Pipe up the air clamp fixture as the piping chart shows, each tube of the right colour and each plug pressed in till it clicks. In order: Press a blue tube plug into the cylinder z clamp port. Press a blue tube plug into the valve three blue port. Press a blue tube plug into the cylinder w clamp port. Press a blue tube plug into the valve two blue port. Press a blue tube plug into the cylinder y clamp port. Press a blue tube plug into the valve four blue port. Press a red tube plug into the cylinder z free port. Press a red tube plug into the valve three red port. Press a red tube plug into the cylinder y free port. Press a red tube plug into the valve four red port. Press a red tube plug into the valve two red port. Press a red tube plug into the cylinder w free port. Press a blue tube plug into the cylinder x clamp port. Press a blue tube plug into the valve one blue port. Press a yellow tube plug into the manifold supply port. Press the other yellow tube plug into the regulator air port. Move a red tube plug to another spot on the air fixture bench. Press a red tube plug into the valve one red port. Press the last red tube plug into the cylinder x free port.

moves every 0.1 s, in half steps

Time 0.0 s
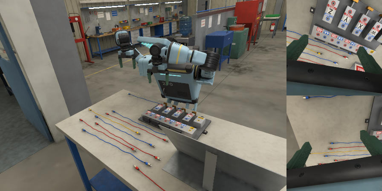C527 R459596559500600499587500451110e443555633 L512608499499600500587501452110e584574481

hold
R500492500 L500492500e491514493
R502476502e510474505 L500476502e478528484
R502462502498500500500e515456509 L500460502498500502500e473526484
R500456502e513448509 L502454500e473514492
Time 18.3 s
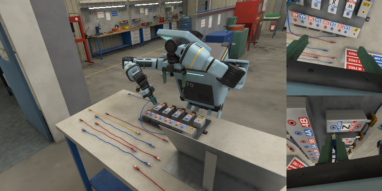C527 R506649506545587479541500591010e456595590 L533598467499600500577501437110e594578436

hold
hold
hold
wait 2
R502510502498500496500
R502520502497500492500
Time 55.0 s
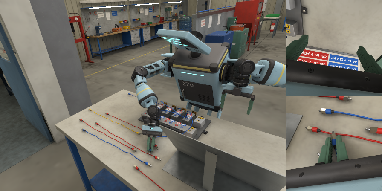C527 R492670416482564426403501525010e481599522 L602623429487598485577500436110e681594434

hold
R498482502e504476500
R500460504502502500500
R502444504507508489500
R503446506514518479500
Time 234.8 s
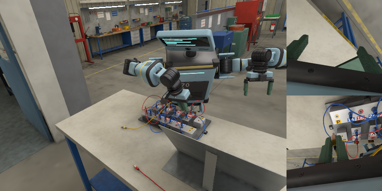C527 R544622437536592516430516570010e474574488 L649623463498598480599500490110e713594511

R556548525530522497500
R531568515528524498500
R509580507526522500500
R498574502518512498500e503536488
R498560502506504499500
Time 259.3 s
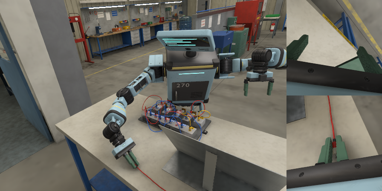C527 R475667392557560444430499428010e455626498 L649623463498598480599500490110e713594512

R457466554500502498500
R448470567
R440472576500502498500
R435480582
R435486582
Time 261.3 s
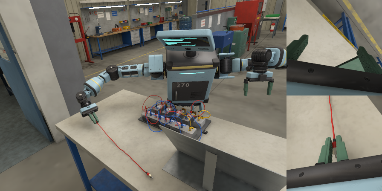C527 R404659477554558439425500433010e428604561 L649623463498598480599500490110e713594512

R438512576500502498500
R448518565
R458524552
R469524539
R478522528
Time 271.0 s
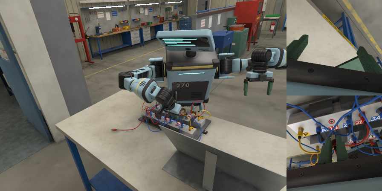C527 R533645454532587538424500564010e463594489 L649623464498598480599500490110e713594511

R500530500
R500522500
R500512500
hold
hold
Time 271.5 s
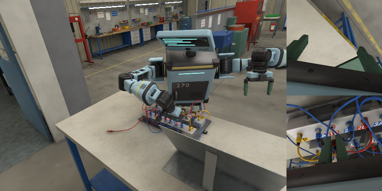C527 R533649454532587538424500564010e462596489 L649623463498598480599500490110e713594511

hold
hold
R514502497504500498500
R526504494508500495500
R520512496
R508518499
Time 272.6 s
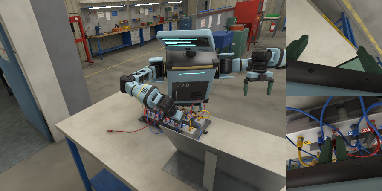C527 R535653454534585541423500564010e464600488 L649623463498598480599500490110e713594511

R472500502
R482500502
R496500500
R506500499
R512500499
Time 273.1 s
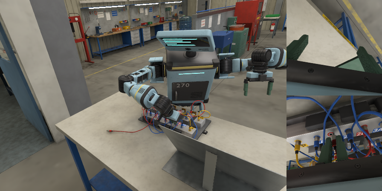C527 R532653454534585541423499564010e462600489 L649623463498598480599500490110e713594511

R512500499
R510500499
hold
R502500500
R500508500
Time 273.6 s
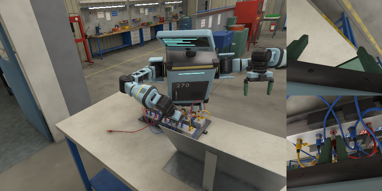C527 R534653454534585541424499564010e463600488 L649623463498598480599500490110e713594511

R500516500
R502520502
R502524502
R502528502
R502530502
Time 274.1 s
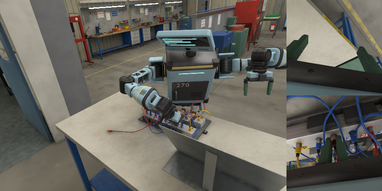C527 R533655454534584541423500564010e463601488 L649623464498598480599500490110e713594511

R502526502
hold
hold
R500512500
R500500500500500500500
R500496500
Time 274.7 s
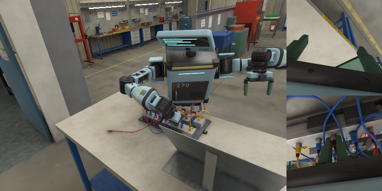C527 R534655454534584542423500564010e463602488 L649623464498598480599500490110e713594511

hold
hold
hold
hold
R502498498500500500512
R502500500
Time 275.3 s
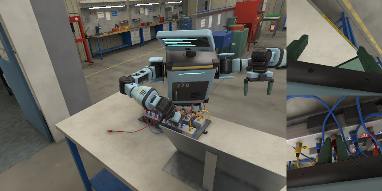C527 R534655454534584541423500564019e463601488 L649623463498598480599500490110e713594511

R500502500
hold
hold
hold
hold
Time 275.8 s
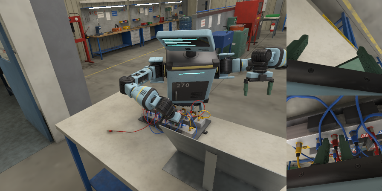C527 R534655454534584541423500564022e463602488 L649623463498598480599500490110e713594511

hold
hold
hold
hold
hold
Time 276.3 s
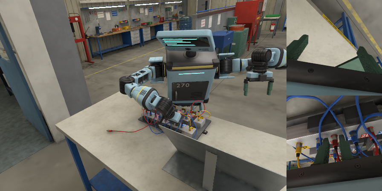C527 R534655454534584541423500564022e463602488 L649623463498598480599500490110e713594511

hold
hold
hold
hold
hold
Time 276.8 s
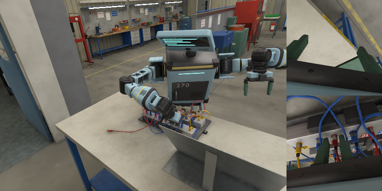C527 R534655454534584541423500564022e463602488 L649623463498598480599500490110e713594511

hold
R495488494
R489474487
R484460481
R480452478e504476500
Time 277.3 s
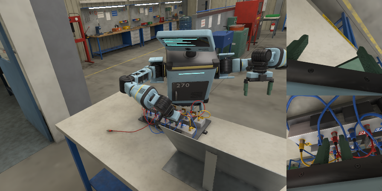C527 R532650451534584541423500564022e463600488 L649623463498598480599500490110e713594511

R475444472e508470497
R473438468e512466497
R473436468e514474495
R473430468500502502500e516468497
R469434469497508512500
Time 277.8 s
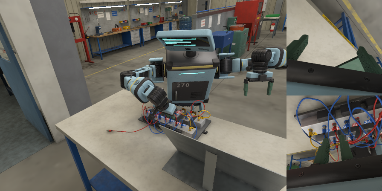C527 R525634443534584541424499565022e466592487 L649623463498598480599500490110e713594512

R467426469490512525523
R462428481489516533500
R459424494489516533500
R452428506489516533500
R445436515489516533500e493438533
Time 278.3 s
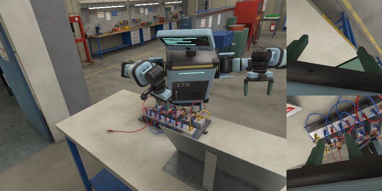C527 R514614439515595529435487575045e469576490 L649623463498598480599500490110e713593512

R434450522489516533500e484438544
R426464529491516533500e476454544
R422474531489516533500
R420484531489516531500
R418490531491516531500
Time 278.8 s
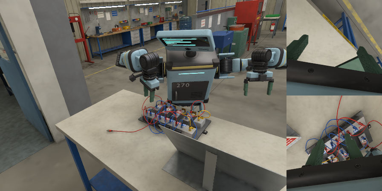C527 R494605446489598517453479586045e461565502 L649623463498598480599500490110e713594512

R418492531491516533500
R418496529489516533500
R418498531489516533500
R420506531491516533500e471496541
R422512531491516533500e471502539
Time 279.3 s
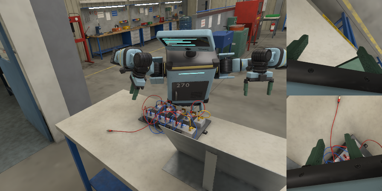C527 R472604454462592511474478594045e452564513 L649623463498598480599500490110e713594512

R424522529489516533500e467520531
R428534528489516533500
R440548523491516533500
R452562520491516533500
R465572515489516533500
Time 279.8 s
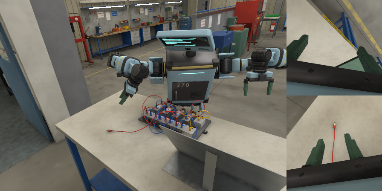C527 R454615461437577510495483598045e445570519 L649623463498598480599500490110e713594512

R475576512489516533500
R481578510489516533500e505524471
R487576507489516531500e513522463
R490568505489516531500e520524454
R494558505491514529500e524520454
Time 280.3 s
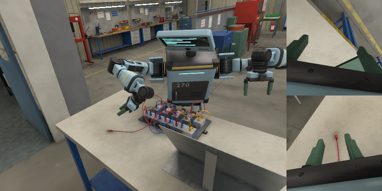C527 R449635463419557514514496599045e446577511 L649623463498598480599500490110e713594512

R494548505494508519500e517514468
R496538502
R496522502
hold
hold
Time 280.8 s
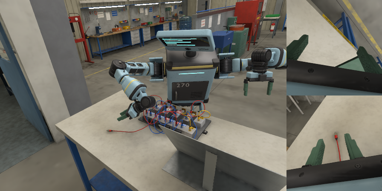C527 R448643464415550515518500598045e449580506 L649623463498598480599500490110e713594512

hold
R488514501499500492500
R470530505499500486500
R455542508496500482500
R449550509496498482500
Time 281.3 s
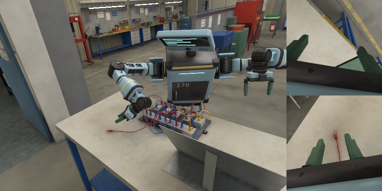C527 R442649465420558514518500598045e444583511 L649623463498598480599500490110e713594512

R448552507496498482500e460542548
R452548506496498482500e464548545
R458540506e471540539
R468530505e484528522
R484516503
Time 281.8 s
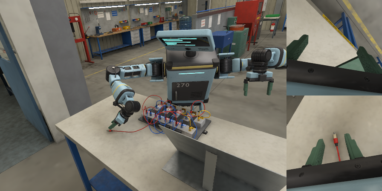C527 R430660466427567512516500599045e436593521 L649623464498598480599500490110e713594512

R496504500500500500500
hold
hold
R488522501500500498480e495520507 Le500498500
R478544502e493528509
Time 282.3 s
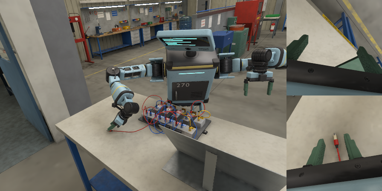C527 R428664466427567513517500599036e436595521 L649623463498598480599500490110e713594512

R482544504500500498500e495522507
R494528501
R500516500
R502508500
R500506500
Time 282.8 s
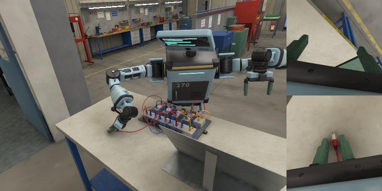C527 R427670466427568512517500599025e435599521 L649623463498598480599500490110e713594512

R500504500
hold
R500504500500500500475
hold
hold
hold
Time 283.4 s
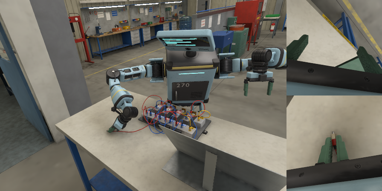C527 R427670466427567512516501599010e435599521 L649623463498598480599500490110e713594512

hold
hold
R506484503
R512462505502500496500
R518440504497494486500
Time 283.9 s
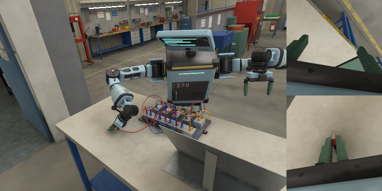C527 R428666466428568512516500599010e435598522 L649623463498598480599500490110e713594511

R524428504496488476500
R529416505498486472500
R533410505498486472500e490476547
R539406505497486470500
R547408506499488470500
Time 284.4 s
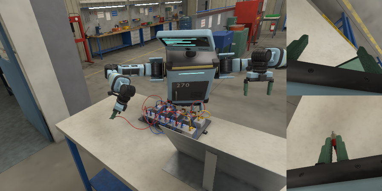C527 R437643468446584501503501600010e431592536 L649623463498598480599500490110e713594512

R555416511501488470500
R565424512501486470500
R578436515501486470500
R588446516501486470500
R596458518503486470500e507472493
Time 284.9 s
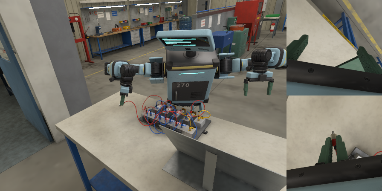C527 R456624472472596497490501599010e431588538 L649623463498598480599500490110e713594511

R598470517505486469500
R600480519505486471500
R604486521505486469500
R606490521507486469500
R606494521507486469500
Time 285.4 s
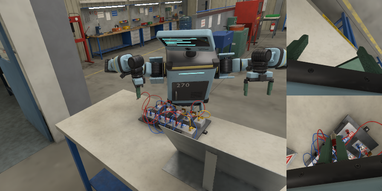C527 R483618479498600500476500597010e433583534 L649623463498598480599500490110e713594511

R606498521507486469500e512484477
R606502521509486471500e514482473
R608504520509486471500e515486467
R608506520511488469500e517492462
R606506521511488471500e520492458
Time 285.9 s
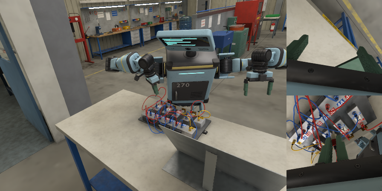C527 R511618485524597510463500593010e437579526 L649623463498598480599500490110e713594511

R608508522511486471500e524494452
R608512522511486471500e527498447
R606516521513486471500e527504445
R602528521516486473500
R594542520516486473500
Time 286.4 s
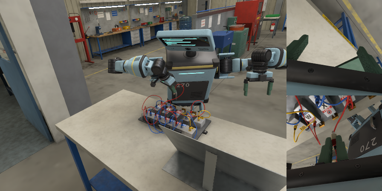C527 R539621492544586526450500587010e445578512 L649623463498598480599500490110e713594511

R561570513516486473500
R525592506514488475500
R504586500509494485500
R500568500504498496500
R500552500
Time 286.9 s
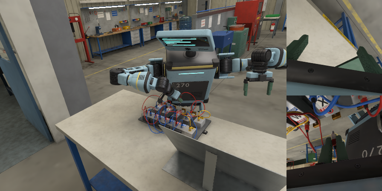C527 R547641493555574539443500582010e447593504 L649623463498598480599500490110e713594512

R500542500e502510496
R500532500
R500522500
R500512500
hold
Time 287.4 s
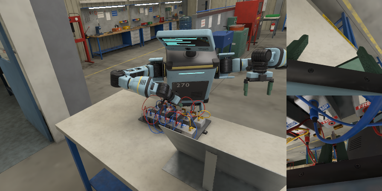C527 R547648493555574538443500582010e447595503 L649623463498598480599500490110e713594512

hold
hold
R498512500502500496500
R496522500503500494500
R496522500
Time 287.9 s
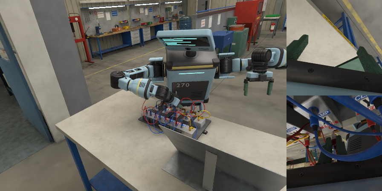C527 R547651493557572540443500582010e446598504 L649623463498598480599500490110e713594512

R498516500
R500516500
R500518500
R500518500
R500518500
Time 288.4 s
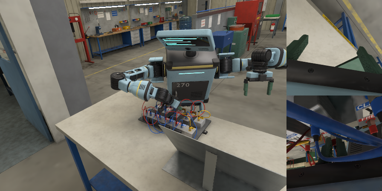C527 R547654493557572540443500582010e446600503 L649623464498598480599500490110e713594512

R500522502
R500526502
R500520502
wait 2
R500510500
R500500500500500500500
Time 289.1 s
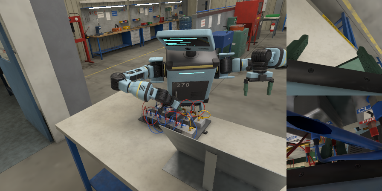C527 R547655493557572540443500582010e446600503 L649623464498598480599500490110e713594512

R500498500
hold
hold
hold
R500498500500500498513
R500500500500500500500
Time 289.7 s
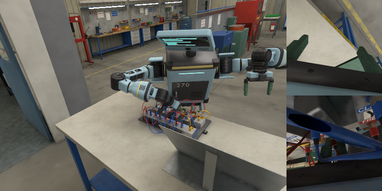C527 R547655493557572539443501582019e446600503 L649623463498598480599500490110e713594512

hold
hold
hold
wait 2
R489486493
R476472484
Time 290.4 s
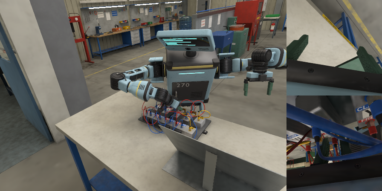C527 R545653492557572539443500582023e446600504 L649623463498598480599500490110e713594512

R466458477
R457448472500500500537
R451440468
R444432463
R442428461
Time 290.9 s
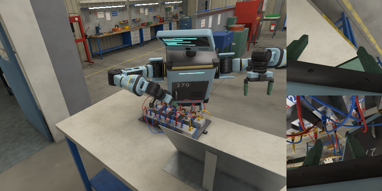C527 R532637484557572539443501582060e442595511 L649623463498598480599500490110e713594512

R444428463e493472515
R449426464
R455426470
R472430480
R487436489
